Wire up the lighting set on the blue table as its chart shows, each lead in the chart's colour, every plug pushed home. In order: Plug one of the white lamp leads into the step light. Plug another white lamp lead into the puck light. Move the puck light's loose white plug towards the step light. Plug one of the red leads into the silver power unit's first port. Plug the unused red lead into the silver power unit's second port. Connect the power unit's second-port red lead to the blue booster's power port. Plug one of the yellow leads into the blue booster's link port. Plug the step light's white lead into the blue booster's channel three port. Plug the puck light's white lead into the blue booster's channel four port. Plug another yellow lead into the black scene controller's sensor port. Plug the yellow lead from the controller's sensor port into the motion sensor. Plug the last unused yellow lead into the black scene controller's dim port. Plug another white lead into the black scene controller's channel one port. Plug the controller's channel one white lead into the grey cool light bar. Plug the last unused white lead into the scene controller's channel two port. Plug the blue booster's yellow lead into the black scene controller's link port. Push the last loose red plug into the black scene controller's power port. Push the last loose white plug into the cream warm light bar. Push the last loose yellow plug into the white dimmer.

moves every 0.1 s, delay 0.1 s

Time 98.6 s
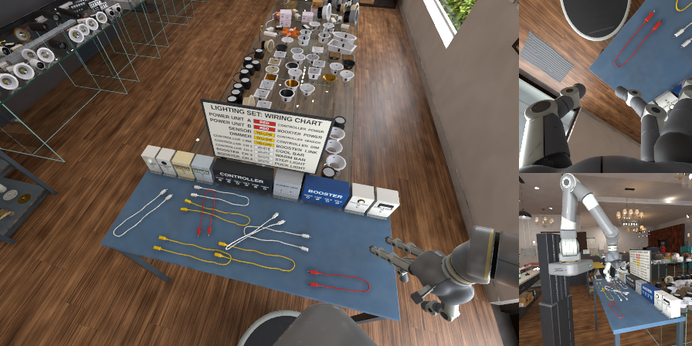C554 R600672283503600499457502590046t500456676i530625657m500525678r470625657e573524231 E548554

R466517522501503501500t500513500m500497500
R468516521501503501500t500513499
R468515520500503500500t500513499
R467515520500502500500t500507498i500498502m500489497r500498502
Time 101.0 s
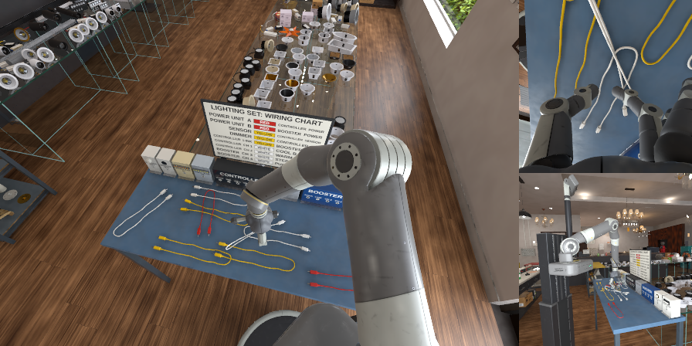C554 R503725342505600496488504599023t500476676i530625657m500522678r470624658e545575311 E548554

R500500500501500501500
hold
hold
R506499501500501500500
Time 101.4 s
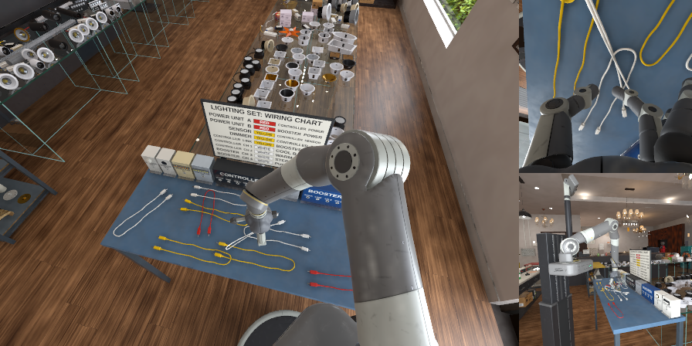C554 R502725342505600497488503599023t500476676i530625657m500522678r470624658e545575311 E548554

R515500503
R527500505500502500500
R536500507500504500500
R540500507500505500500
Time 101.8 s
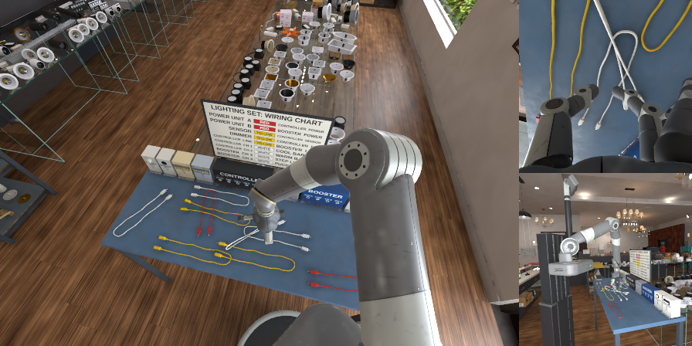C554 R513725344505600497492503600023t500476676i530625657m500522678r470624658e551574311 E548554

R539500507500504500500
R529499506500503500500
R518499503
R508500501500501500500
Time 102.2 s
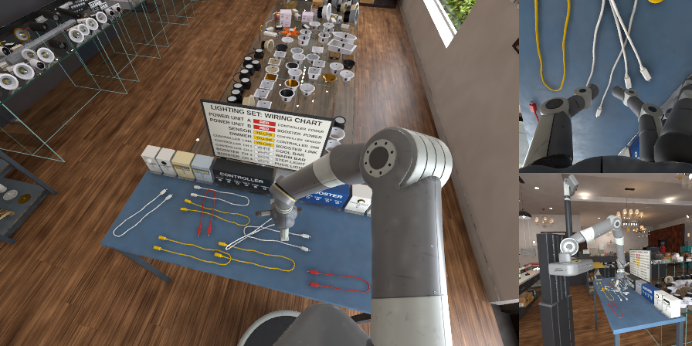C554 R526725346504600497497503600023t500476676i530625657m500522678r470624658e559573309 E548554

hold
hold
hold
R506499499500502500500
R514499498500504500500
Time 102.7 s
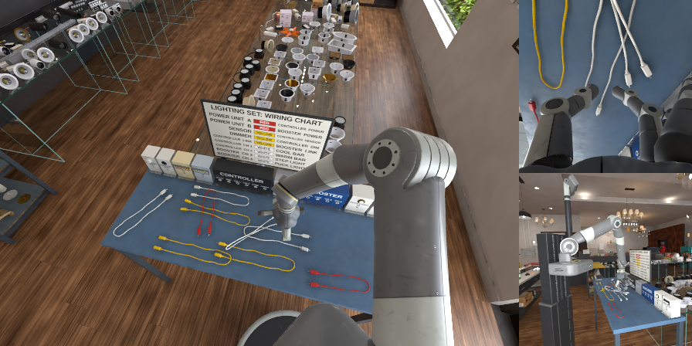C554 R527725346504600497498503600023t500476676i530625657m500522678r470624658e561573309 E548554

R525498497500508500500
R534498496500511500500e523495493
R539498496500512500500
R538498495500512500500
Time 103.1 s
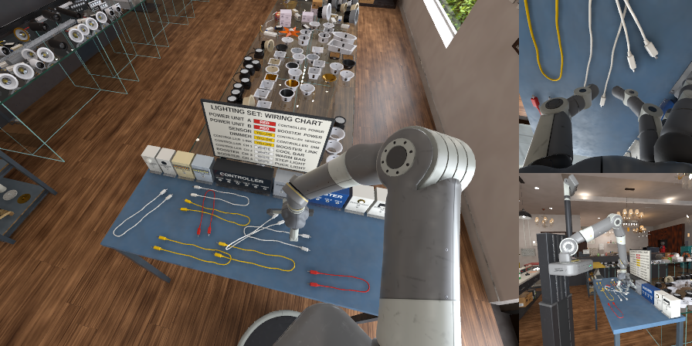C554 R540724345504600496511503599023t500476676i530625657m500522678r470624658e569570306 E548554

R528498497500509500500
R517499498500505500500
R508500499
R502500499500501500500
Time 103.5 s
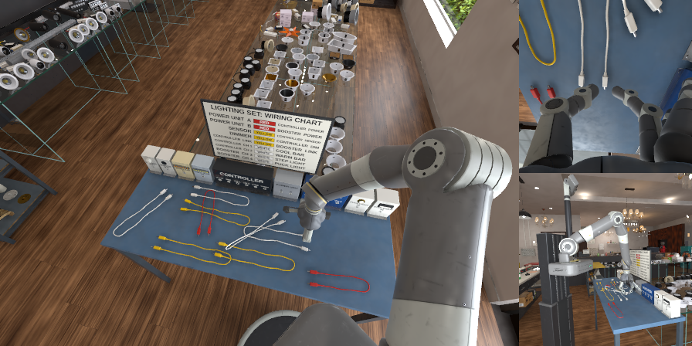C554 R550724344503600496523503597023t500476676i530625657m500522678r470624658e574569304 E548554

hold
hold
R498506500500499500500
R496512500500498500500
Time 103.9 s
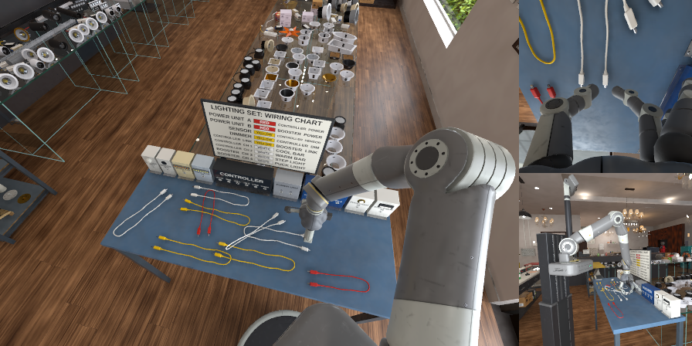C554 R550724344503600496523503597023t500476676i530625657m500522678r470624658e574570305 E548554

R495515499
R495515499500499499500
R497516499
R499516500500499500500
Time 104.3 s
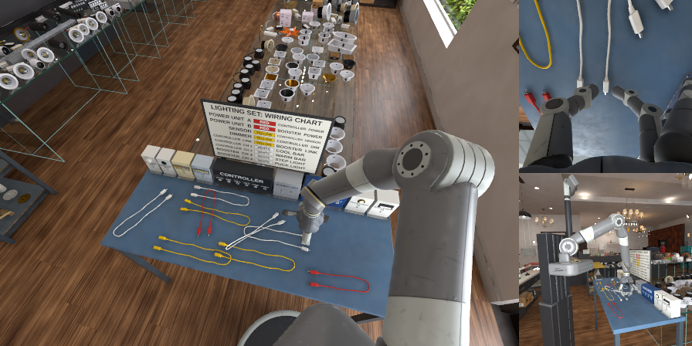C554 R548731343504600496521504598023t500476676i530625657m500522678r470624658e571575309 E548554

R501512500
R501507500
hold
hold
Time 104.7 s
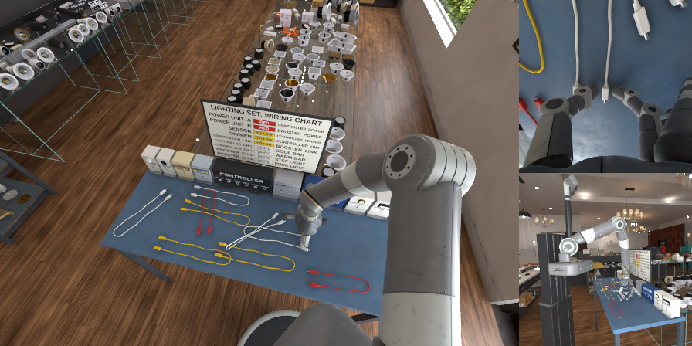C554 R548735343504600496520503598022t500476676i530625657m500521678r470624658e570578310 E548554

hold
Rt500504500m500497501
Rt500505500m500496501
Rt500505500m500496500
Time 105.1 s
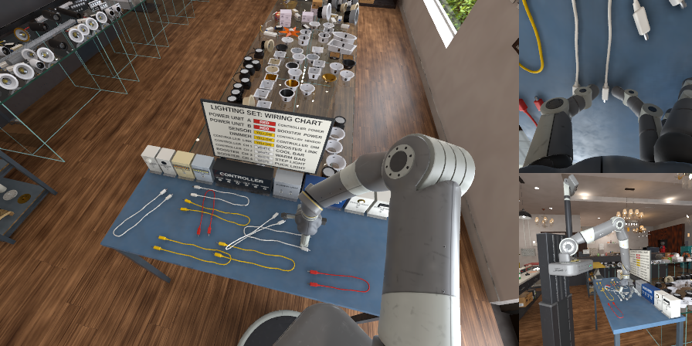C554 R548735344504600496520503598019t500478676i530625657m500520678r470624658e570578310 E548554

Rt500505500m500494500
Rt500505500m500494500
Rt500505500
Rt500502500m500495500
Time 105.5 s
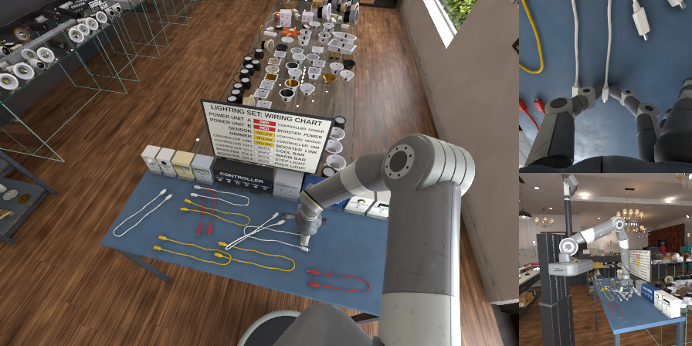C554 R548735344504600496520503598009t500483676i530625657m500516678r470624658e570578310 E548554

Rt500508497i500497502m500487495r500499500
Rt500516492i500493506m500475487r500496503
Rt500523488i500493506m500466480r500493506
Ri500492506m500467482r500493505
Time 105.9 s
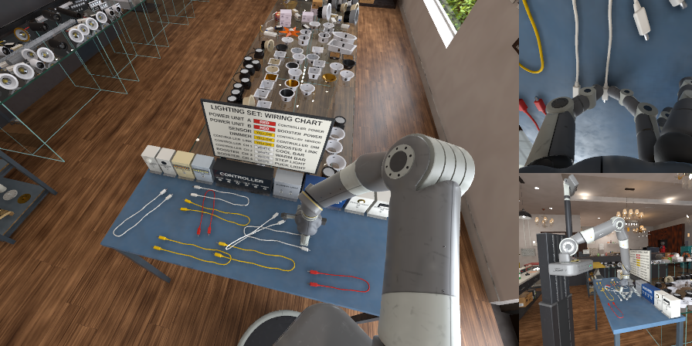C554 R548735343504600496520503598005t500485675i530619661m500513677r470616664e570578310 E548554

Rt500522489i500492506r500494504
Ri500492506r500495504
Ri500492505r500492505
Ri500492505
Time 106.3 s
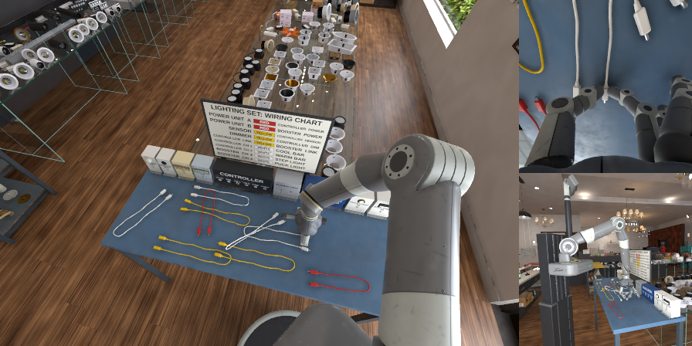C554 R548735343504600496520503598005t500485675i530610668m500513677r470609669e570578310 E548554

R500500500i500492505r500495503
R500494500i500492505r500495502
R500486500i500492504r500496502
R502474500501499500500i500495502r500496502
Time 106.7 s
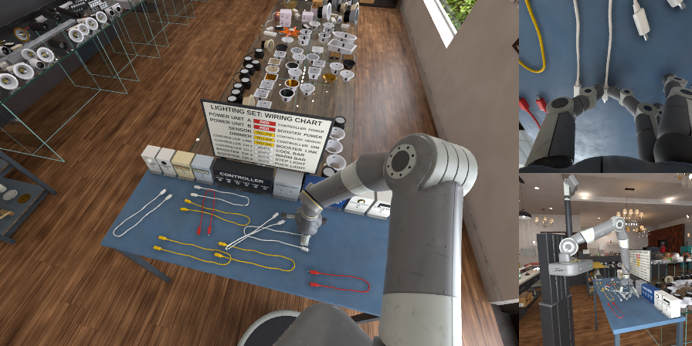C554 R548733343504600496520503598005t500485675i530600674m500513677r470602673e571575309 E548554

R505465499501496500500i500497501r500495502
R512464499502490499500i500497501
R519469500504484499500
R527477500505478500500r500497501e523479478
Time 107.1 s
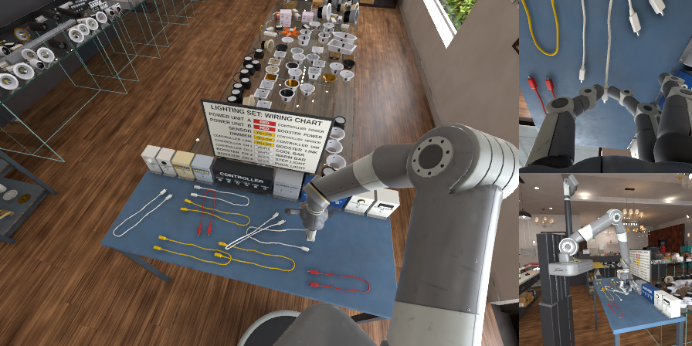C554 R553718343505600501505499600005t500485675i530596676m500513677r470597675e574563300 E548554

R533484499507473501500
R538487499507471502500
R537488499507471502500
R534491500507474503500
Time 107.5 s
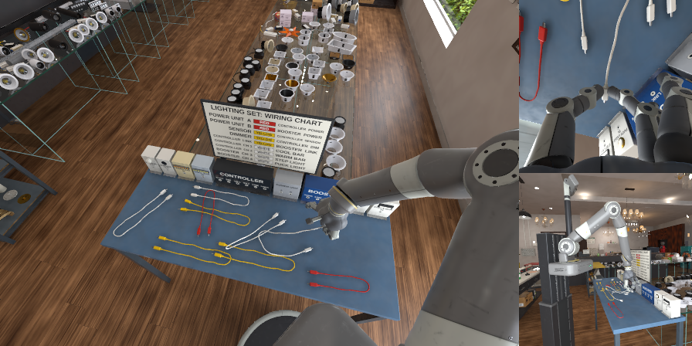C554 R569711343500599513463488592005t500485675i530595676m500513677r470595676e589557289 E548554

R532494500506477503500
R532497500506479504500
R531499500505480504500
R531501499505481504500
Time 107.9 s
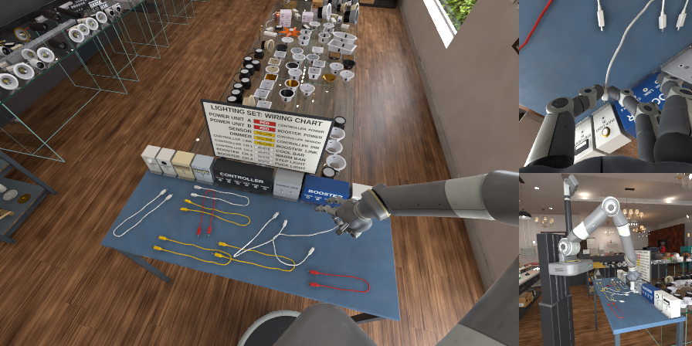C554 R583709343489597520435478573005t500485675i530595676m500513677r470595676e610562275 E548554

R530501500505482505500
R531502501504482506500e553544456
R533503500504482506500e547548457
R535505500504483507500
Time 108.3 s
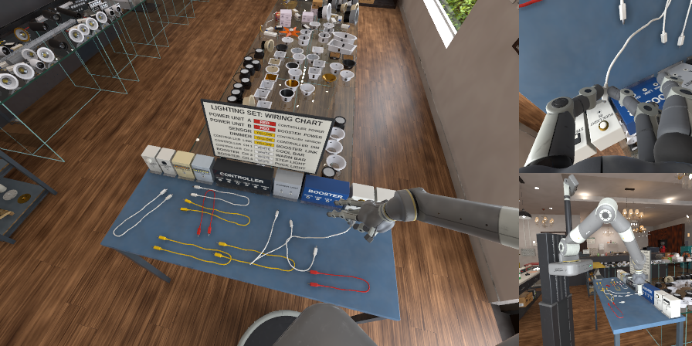C554 R596710343475595521420468550005t500485675i530595676m500513677r470595676e632579257 E548554

R538508501504484508500
R541512501504485508500
R546518502504487509500
R548522502504490510500
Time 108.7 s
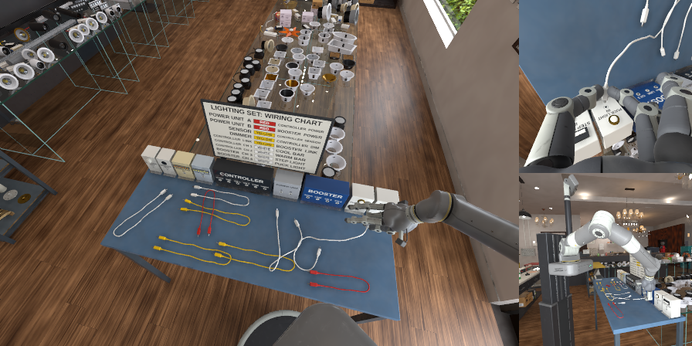C554 R615715344459589519416455529005t500485675i530595676m500513677r470595676e642602247 E548554

R543524502503492509500
R534523503502494506500
R521518504502497503500
R510512503501499501500
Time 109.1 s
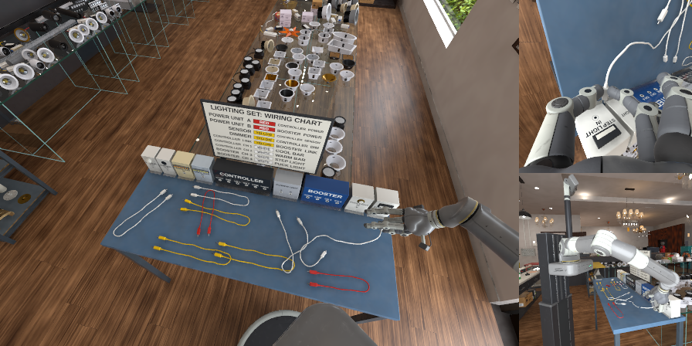C554 R630724345447583518419444519005t500485675i530595676m500513677r470595676e643619249 E548554

R504505501
hold
hold
hold
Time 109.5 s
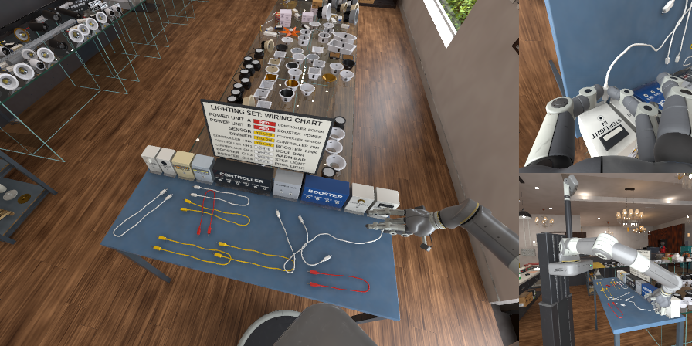C554 R631726345447583518419444519005t500485675i530595676m500513677r470595676e643620250 E548554

Rt500522489i500506498r500505498
Ri500514492r500514493
Ri500514492r500514492
Ri500513492r500514492
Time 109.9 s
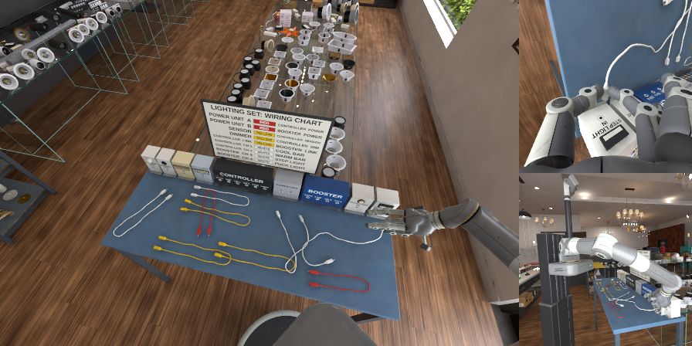C554 R631726345447583518419444519005t500485675i530606670m500513677r470605671e643620250 E548554

Ri500513491r500513491
Ri500513490r500513491
Ri500512490r500512490
Rr500509492
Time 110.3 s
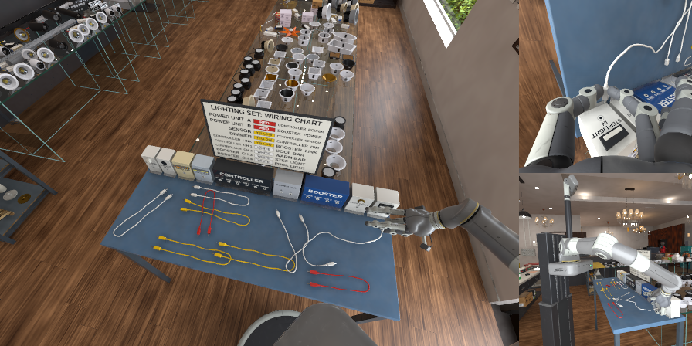C554 R631726345447583518419444519005t500485675i530621660m500513677r470621660e643620250 E548554

hold
hold
hold
R503502509500499500500i500501499
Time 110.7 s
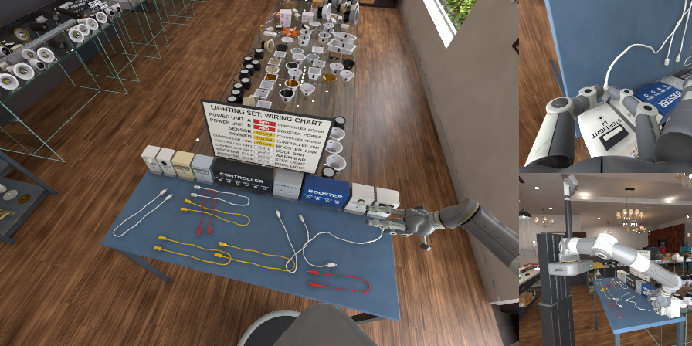C554 R631726345447583518419444519005t500485675i530625656m500513677r470626655e643620250 E548554

R505505519
R505506524501499501500
R505506523501498500500
R505503516
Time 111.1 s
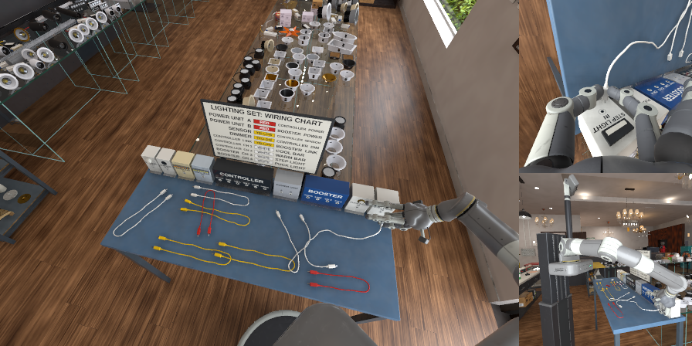C554 R633728354446582517419444516005t500485675i530626655m500513677r470626655e639625261 E548554

R503501510
R502500506
R501500504
R500500504
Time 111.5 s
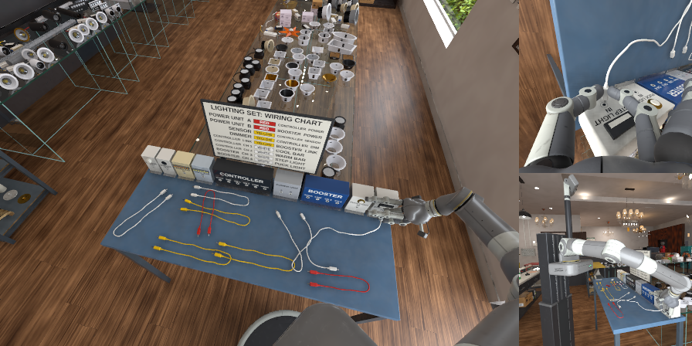C554 R634728358446583517419444516005t500485675i530626655m500513677r470626655e637627264 E548554

R501499504
R501499504501500500500
R501500504
hold
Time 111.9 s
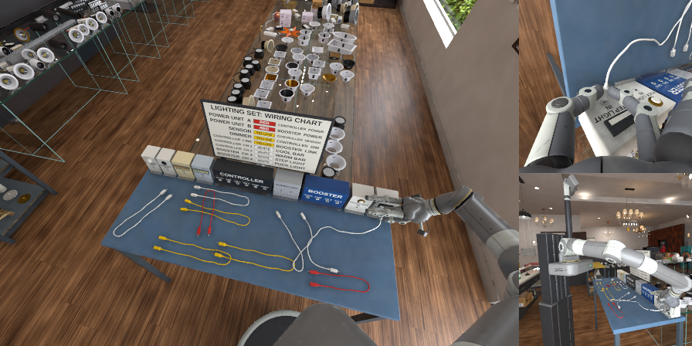C554 R635728359446583518419444516005t500485675i530626655m500513677r470626655e636627266 E548554

hold
hold
hold
R500500504501500500500
R500500506
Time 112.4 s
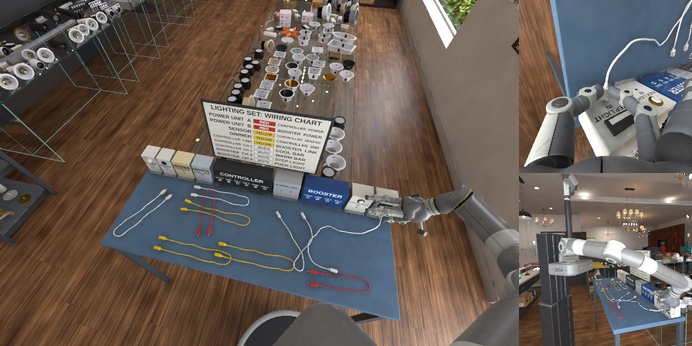C554 R635728360447583518419444516005t500485675i530626655m500513677r470626655e636628266 E548554

R500500507501500500500
R500500507
R500500507
R500500508
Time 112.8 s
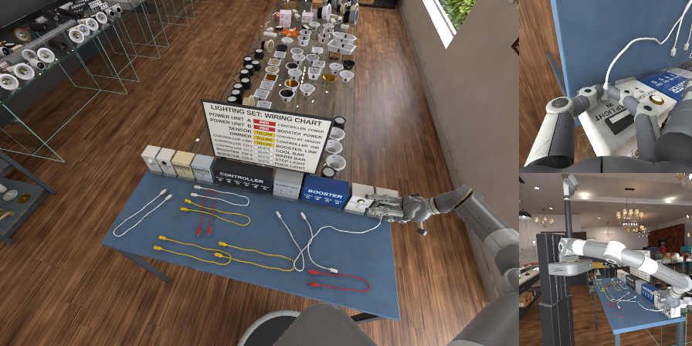C554 R635728361447582518419444515005t500485675i530626655m500513677r470626655e636628268 E548554

R499500506501500499500
R499499504
R499500502500500500500
R499500500
